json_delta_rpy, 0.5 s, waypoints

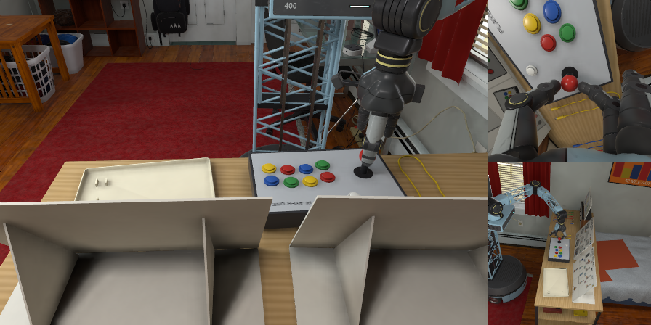R 682 91 116, 1 -1 -100, -94 35 -1, 31, tips 0 -29 176, 30 103 174, 0 26 178, -30 96 176. Camera 1319 -152 537, -81 -3 -59, -4 100 0

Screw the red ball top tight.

{"arm": {"position": {"x": -53.9, "y": -7.7, "z": 81.1}, "rotation": {"roll": 1.2, "pitch": -10.3, "yaw": 0.5}, "grip": 0.36, "thumb": {"thumb_x": 0.0, "thumb_y": -11.9, "thumb_z": -0.2}, "index": {"index_x": 0.0, "index_y": 20.8, "index_z": -15.4}, "middle": {"middle_x": 0.0, "middle_y": 12.3, "middle_z": -0.2}, "ring": {"ring_x": 0.0, "ring_y": 24.5, "ring_z": -15.4}}}
